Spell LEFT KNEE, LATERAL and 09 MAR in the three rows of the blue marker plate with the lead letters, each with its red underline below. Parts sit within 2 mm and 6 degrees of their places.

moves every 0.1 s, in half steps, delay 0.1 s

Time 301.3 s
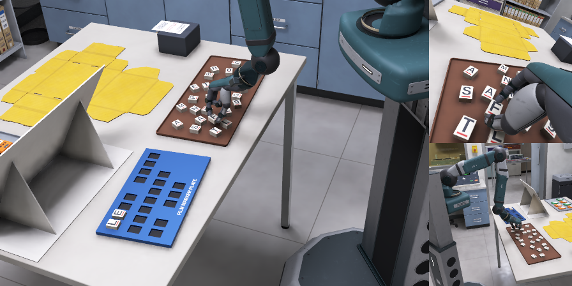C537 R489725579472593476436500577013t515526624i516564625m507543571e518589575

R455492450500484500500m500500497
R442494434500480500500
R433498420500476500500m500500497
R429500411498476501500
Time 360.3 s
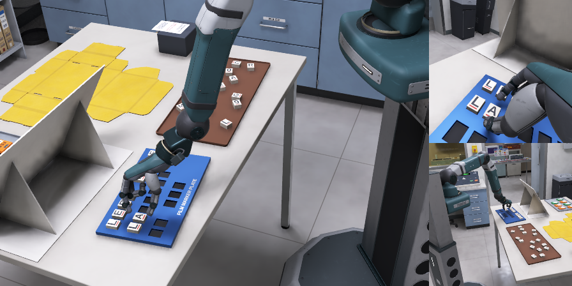C537 R446725484490589456402500521021t515522624i515572625m507544564e512599516

R517494596502516499500i500499500m499500506
R526498620502520499500m499500505
R532498633502522499500
R533500636502524499500m500500502
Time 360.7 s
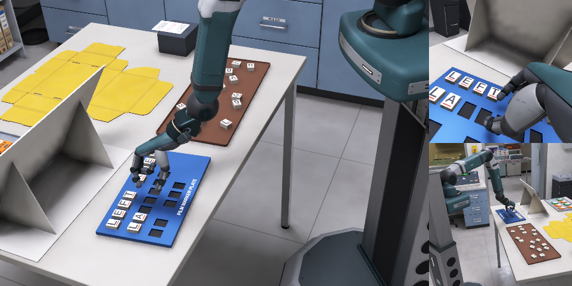C537 R450723507485590459406500533021t515522624i515572625m506543572e511593525

R534500634502524499500
R534500629504524498500m500500501
R535500627504524498500
R536500624504524498500
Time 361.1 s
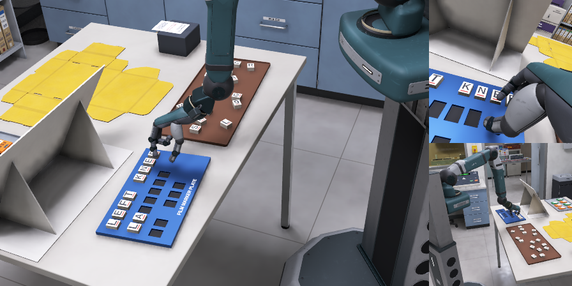C537 R458723535479591463413500550021t515522624i515572625m506543574e511590541

R535500620502524499500
R532500615502524499500
R533502612503524497500
R533500612503524497500
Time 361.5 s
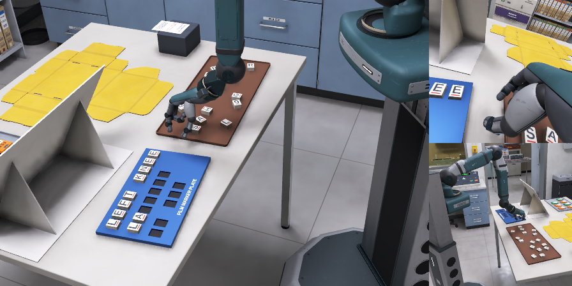C537 R465723560474591469424500565021t515522624i515572625m506543574e512589556

R533500612504524498500
R533500612504522498500
R531500613504522498500
R530500614502524499500
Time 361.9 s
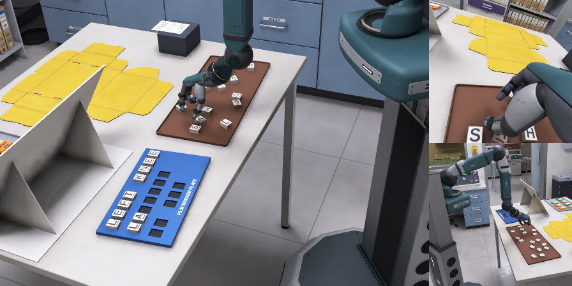C537 R472723584470592475436500577021t515522624i515572625m506543574e517588571

R531500613501524497500
R532500615501522497500
R532500615501522497500
R531504611501520497500
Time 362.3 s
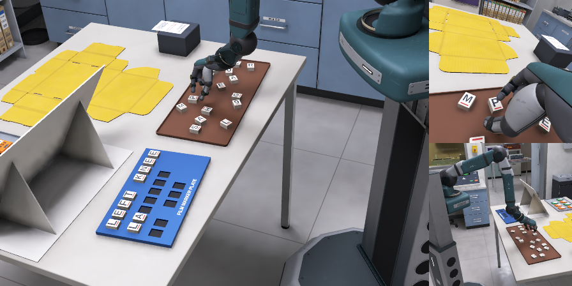C537 R478723608468593481450500587021t515522624i515572625m506543574e524588585

R527508593502516499500
R521512572502512499500
R514508546502508499500
R509506525
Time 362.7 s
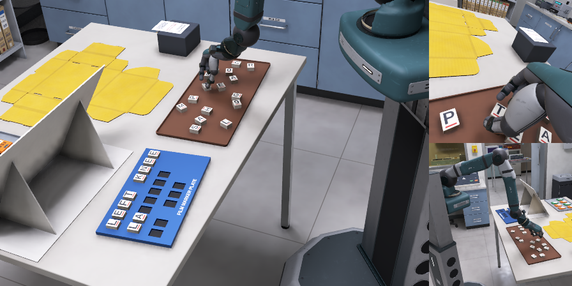C537 R482725626467593485460500592021t515522624i515572625m506543574e530591595

R505502511
hold
hold
hold
R502516499t500504501i500495500
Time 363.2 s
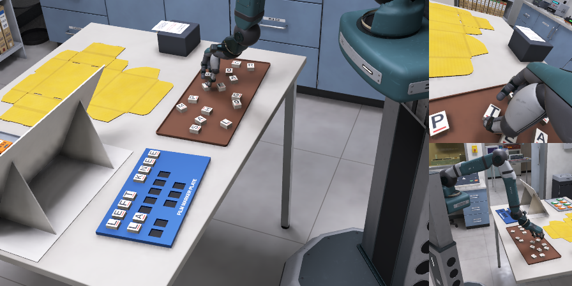C537 R483725628467593486461500592021t515522624i515572625m506543574e531592596

R502530499t500509501
R500524500t500504500i500495500
Rt500505500i500495500
Rt500503499i500497499
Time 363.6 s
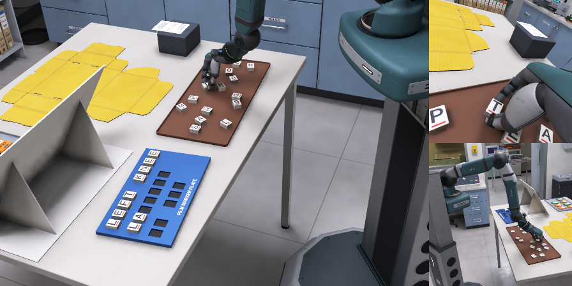C537 R483730628467593486461500592014t515527625i515568626m506543574e530596597

R500496500t500508498i501493498m500500498
R500476500t501513497i502488497m500500497
R500458496t501513497i502487497m500500497
R495464474500496500500m500500497
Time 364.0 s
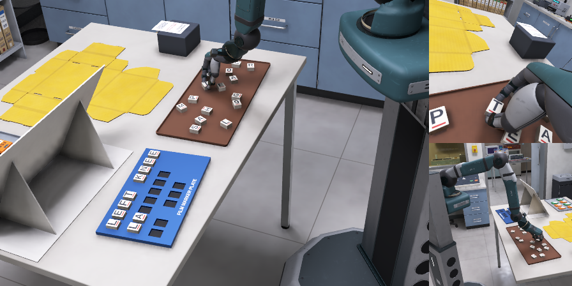C537 R483728628467593486461500592012t515528624i515567625m506543572e530594597

R486482449500490500500t501513496m500500497
R474492419500484500500m500500497
R470496395498480501500m500500497
R469498382498478501500
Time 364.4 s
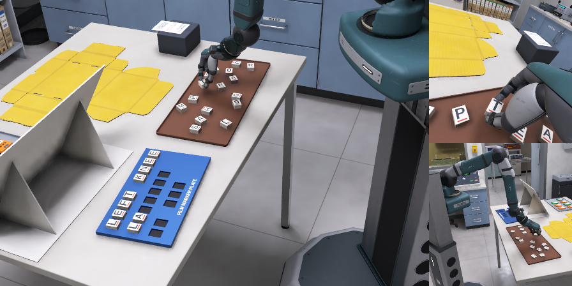C537 R480722618468593484455500589011t515529624i516567625m506544569e528588591

R467500379499476503500m500500497
R466500377499474503500
R467500379498474501500m500500497
R466500381498474501500
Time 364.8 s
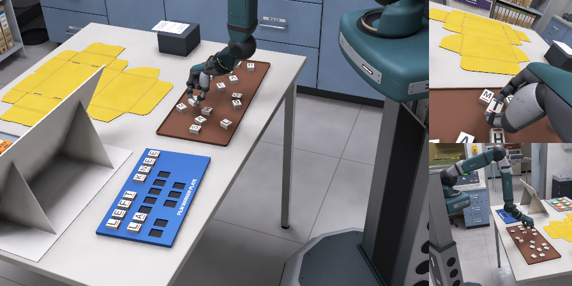C537 R474722592470593478440499580011t515529624i516567625m506544565e520587578

R466500381498476501500
R466500381496476502500m500501499
R464500382498474501500
R463500380498474501500
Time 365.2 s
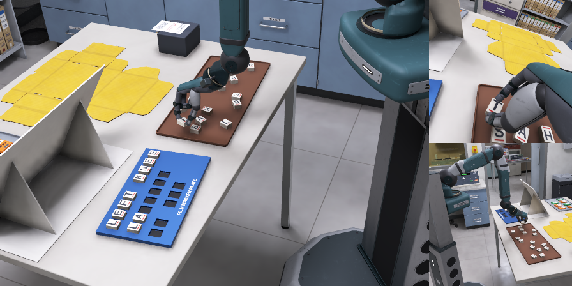C537 R467722567474592472426500567011t515529624i516567625m506544563e514587563

R464498378498474501500
R463498374498474501500
R464500372496474502500
R464500367496474502500
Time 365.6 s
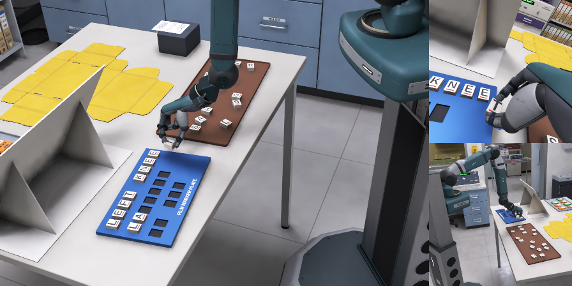C537 R460722542480592466414500551012t515529624i516567625m506545563e511588547

R464500363498474501500
R465500364498476501500
R469502369498478501500
R476508388498482501500
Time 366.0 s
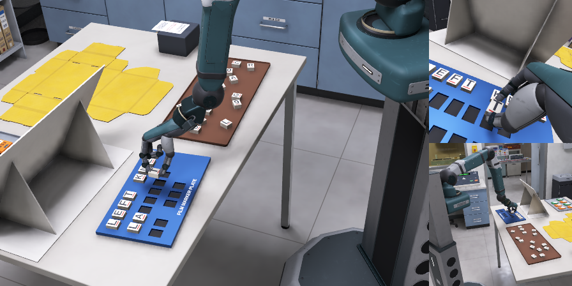C537 R452722513487592462406500534012t515529624i516567625m506545563e511591530

R483512413498486501500
R490508443498490501500
R495506469
R498502486
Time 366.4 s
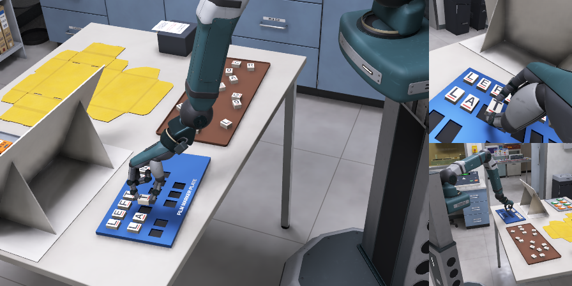C537 R448724494491591460403500523012t515529624i516567625m506545563e512595520

hold
hold
hold
R503508501496504502500
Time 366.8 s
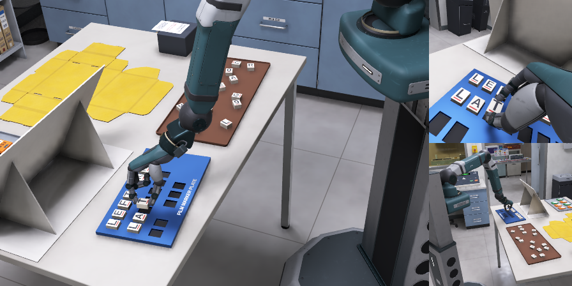C537 R448725492491591459403500522012t515529624i516567625m506545563e512596519

R505514502492508501500t502512497i501487496
R503514501494506501500
R500508500
R500508500
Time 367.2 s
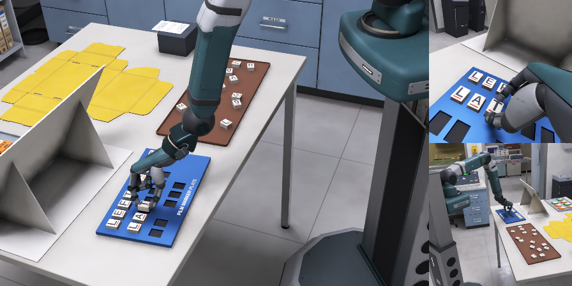C537 R448727492489589456403501526012t516529624i515566625m506545563e511598519

R501508502
R499506503
hold
hold
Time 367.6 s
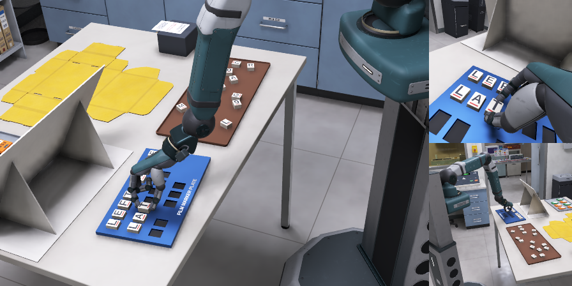C537 R448728492489589456403500526012t517529624i515566625m506545563e511600519

R501498502
R501494502t499513497
R497494499506494499500
R497498497513488501500
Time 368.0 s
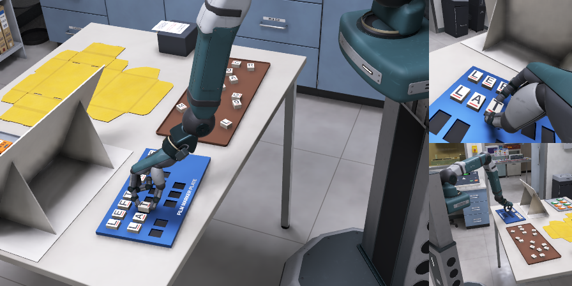C537 R448727492489590457403501525012t516528624i515566625m506545563e511599519

R497504499509490500500
R500508500
hold
R500502500
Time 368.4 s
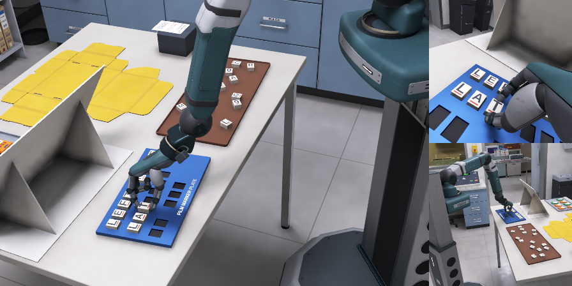C537 R448728492491592461402499520012t516528625i515566625m506545563e511599519

hold
hold
Rt500507499i501494499
Rt501500500i500499500
Rt500498500i500502500
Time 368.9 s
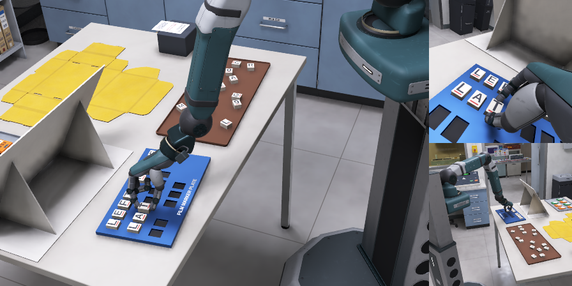C537 R448728492492592461402499520012t516528625i515566625m506545563e511599519

Rt500496500i500504500
Rt499493500i500505500m500499503
Ri500505500m500499506
Rt499494499i500501500m500500507
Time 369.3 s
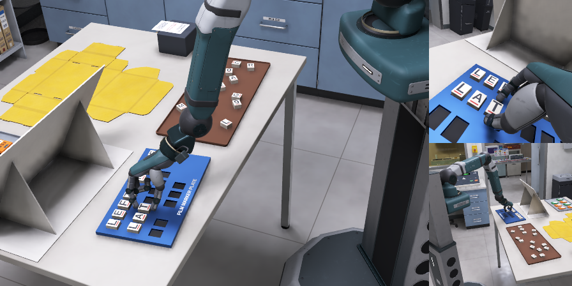C537 R448728492492592461402499520018t516525625i515571625m506544563e511599519

Rm500500506
R500492500m500500505
R500474500t499498500m500499503
R504470518500502500500t499501500m500500502
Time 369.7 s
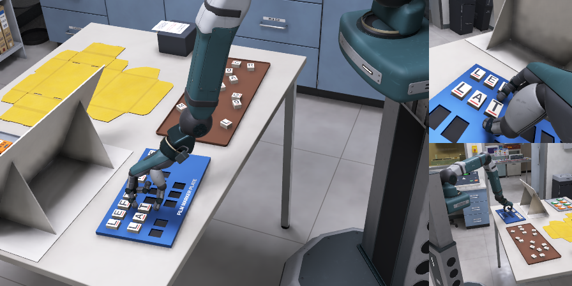C537 R448728492492592461402499520023t515519624i515572625m506543571e511599519

R511480548500508500500t500502501m500500502
R523492584502514499500
R532496615502520499500t500502500
R541496635502524499500
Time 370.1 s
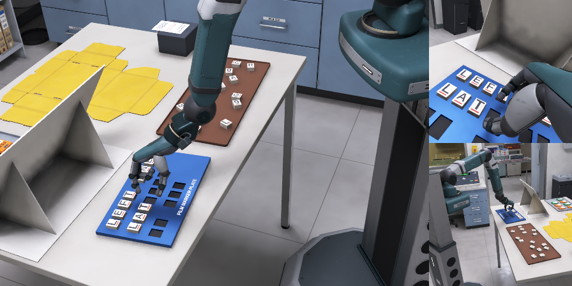C537 R450723502489592462403499526022t515520625i515572625m506543574e512593524

R545498642502526499500
R547500639502528499500
R549502638502528499500
R549502632502528499500
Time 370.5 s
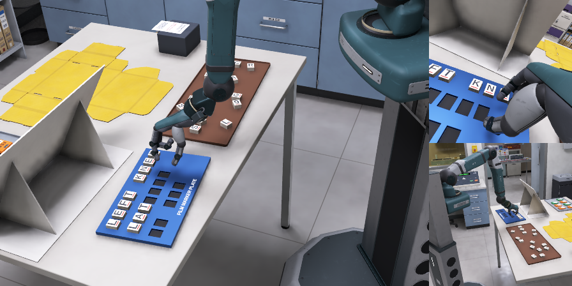C537 R460723531483592465410500544021t515522624i515572625m506543574e511589540

R549502627502528499500
R547500624502528499500
R546500620501528497500
R544500616501528497500
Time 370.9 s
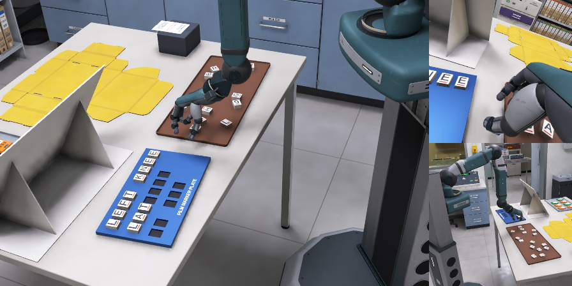C537 R470723558476592470421500562021t515522624i515572625m506543574e513588558

R546500615502526499500
R544500616502526499500
R543500614502526499500
R543500614502526499500
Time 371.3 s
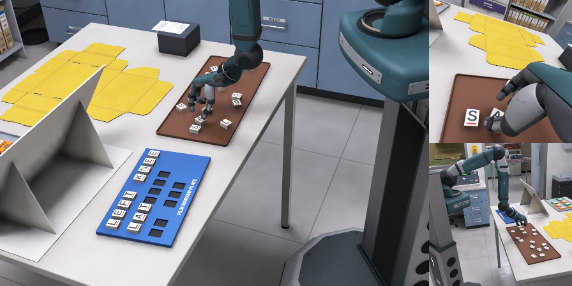C537 R478723580472593475433500575021t515522624i515572625m506543574e518587574

R543500614501526497500
R541502615501526497500
R540502613502526499500
R539506601502522499500
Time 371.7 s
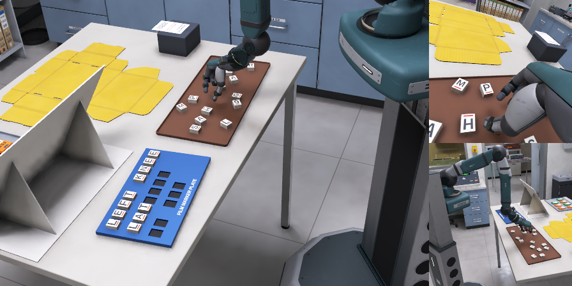C537 R487723607469593482452500588021t515522624i515572625m506543574e527587588

R533510582502518499500
R522510558502512499500
R514508535500506500500
R508504518500504500500
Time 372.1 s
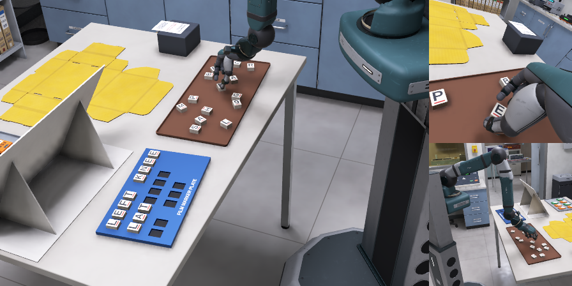C537 R494725624467593487464500593021t515522624i515572625m506543574e533589598

R505502506
hold
hold
hold
R500516500t500509500i500495500
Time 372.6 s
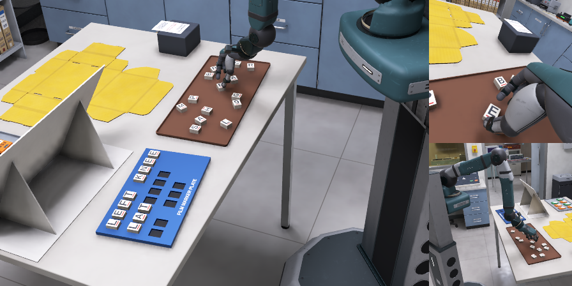C537 R495725627467593488466500594021t515522624i515572625m506543574e534590599

R500530500
R500522500t500504500i500495500
R500506500i500499500
Rt500503499i501494499m500501499
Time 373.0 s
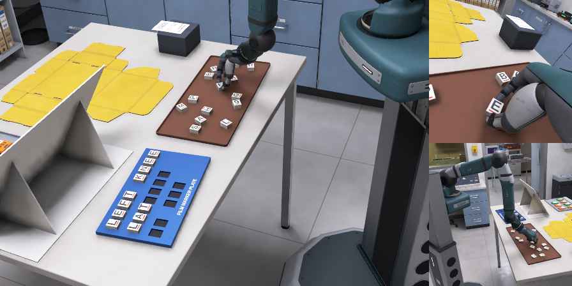C537 R495729627467593488466500594013t515528624i515569626m506543574e533594600

R500496500t501509498i502490498m500500497
R500476500t501513497i502487497m500500497
R498458496500498500500m500500497
R492464477500494500500t501513497i501487497m500500497
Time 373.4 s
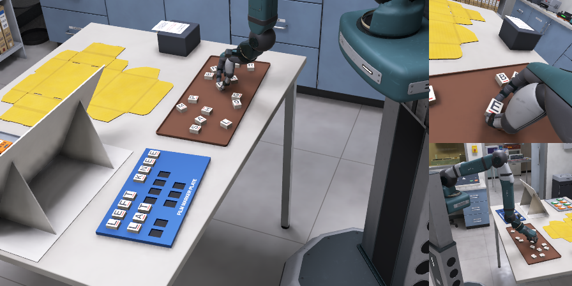C537 R495729627467593488466500594012t515528624i516567625m507543572e533592599

R483482453500490500500m500500497
R473494426500484500500m500500497
R464496406500480500500m500500497
R461498395498476501500
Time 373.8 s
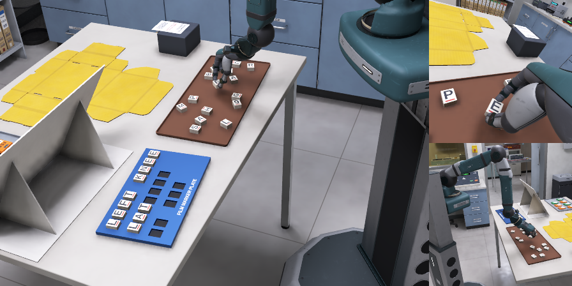C537 R491722617468594486459500591011t515529624i515566626m507543568e531587594

R459498389498474501500m500500497
R459500389500474500500
R459500391498474501500
R459500391498474501500m500501498
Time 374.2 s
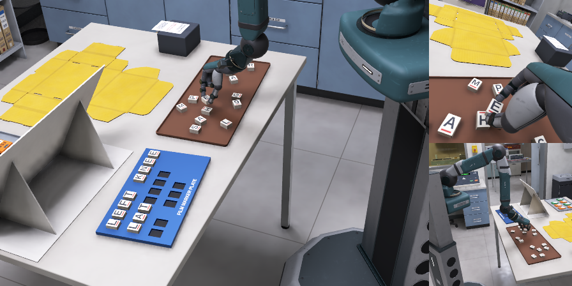C537 R483722595471593480442500582011t515529624i515566626m507543565e522586581

R458500392498474501500
R457500390498472501500
R456500388500472500500
R455500386498472501500
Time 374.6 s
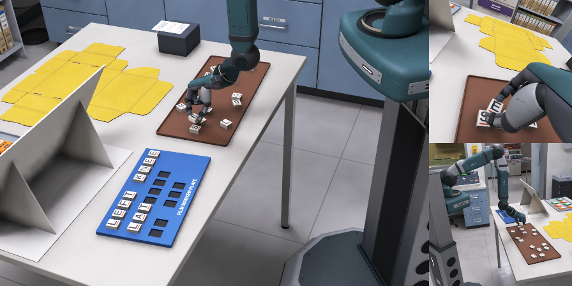C537 R475722572475593474427500569012t515529624i515566626m507544563e516586566

R454500385498474501500
R455500382498474501500
R454498378498472501500
R454498374498472501500
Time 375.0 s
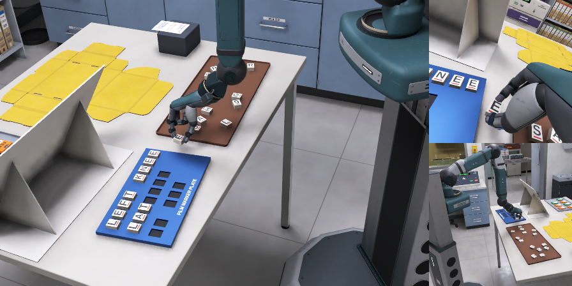C537 R465722547481593469415500553012t515529624i515566626m507544563e512587550

R454500369498474501500
R457500370498474501500
R460502373498476501500
R469508393498480501500
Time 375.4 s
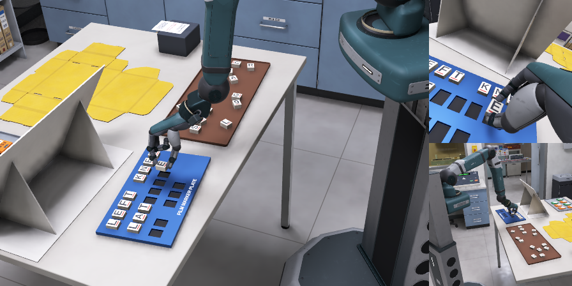C537 R455722520487593465406500534012t515529624i515566626m507544563e511589534

R477512416500484500500
R486510445500490500500
R492504468498496501500
R499502487
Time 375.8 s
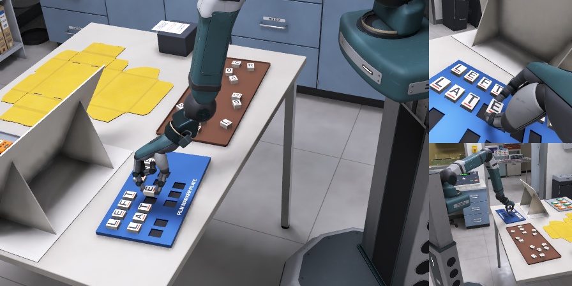C537 R451724502492593464403500523012t515529624i515566626m507544563e512593524

hold
hold
R500508500496504502500
R502514499494506501500
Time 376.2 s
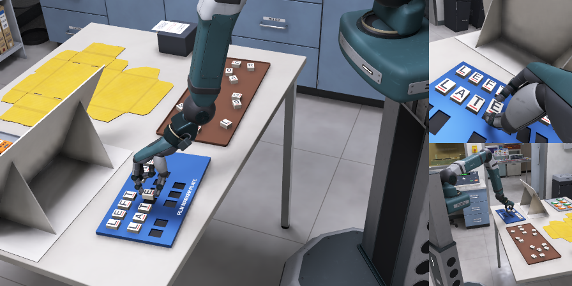C537 R450725500492593463403500522012t515529624i515566626m507544563e512594523

R502514499495504502500
R500508500498502501500
R501508502
R499508503
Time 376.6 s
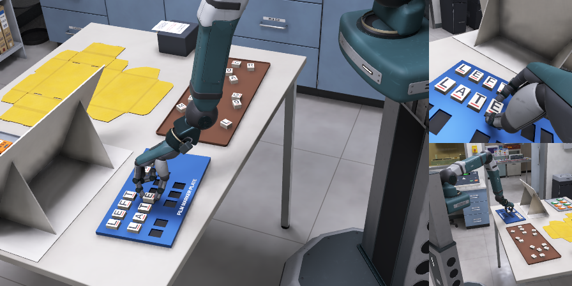C537 R450727500490591461403500525012t515529624i515566626m507544563e511597523

R500506500
R500502500
hold
hold
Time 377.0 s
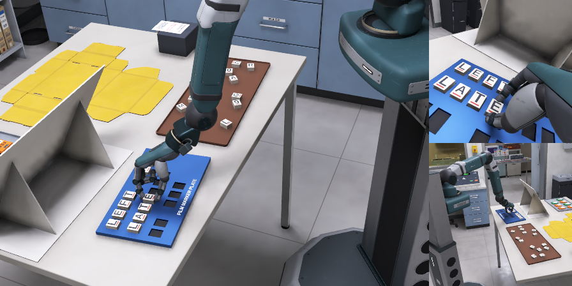C537 R450728500490591461403500525012t515528624i515566626m507544563e511598523

Rt501506498i501494498
Rt499500500i500499500
Rt500498500i500502500
Rt500496500i500504500
Rt500494500i500506500m500499503
